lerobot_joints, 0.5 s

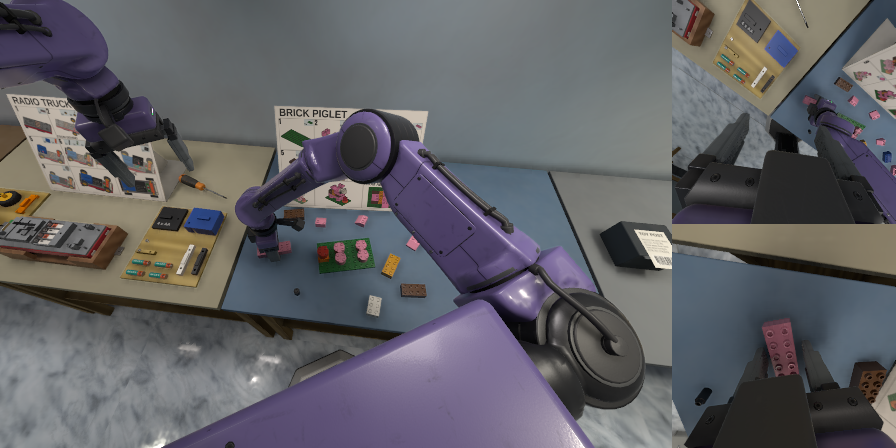R joints 103 -9 34 73 -35 -51 -9, 506 7 12, 0 0 -100, 98 -20 0, 50. L joints 148 -3 14 79 18 -82 38, 560 146 340, 0 0 -100, 0 -100 0, 94. Torso joints 772. Base. Camera 113 -27 694, 50 -21 -84, -38 -92 0
{"right_j1.pos": 103.2, "right_j2.pos": -8.7, "right_j3.pos": 34.2, "right_j4.pos": 73.0, "right_j5.pos": -35.2, "right_j6.pos": -50.7, "right_j7.pos": -9.1, "right_grip.pos": 53, "left_j1.pos": 148.2, "left_j2.pos": -2.7, "left_j3.pos": 13.6, "left_j4.pos": 79.0, "left_j5.pos": 18.4, "left_j6.pos": -82.3, "left_j7.pos": 38.4, "left_grip.pos": 100, "t1.pos": 772.0, "forward.pos": 0.0, "left.pos": 0.0, "turn_left.pos": 0.0}

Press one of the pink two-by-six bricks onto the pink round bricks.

{"right_j1.pos": 102.8, "right_j2.pos": -9.0, "right_j3.pos": 34.0, "right_j4.pos": 72.6, "right_j5.pos": -35.1, "right_j6.pos": -50.6, "right_j7.pos": -8.9, "right_grip.pos": 0, "left_j1.pos": 147.9, "left_j2.pos": -2.7, "left_j3.pos": 13.6, "left_j4.pos": 78.6, "left_j5.pos": 18.5, "left_j6.pos": -82.5, "left_j7.pos": 38.5, "left_grip.pos": 100, "t1.pos": 771.6, "forward.pos": 0.0, "left.pos": 0.0, "turn_left.pos": 0.0}
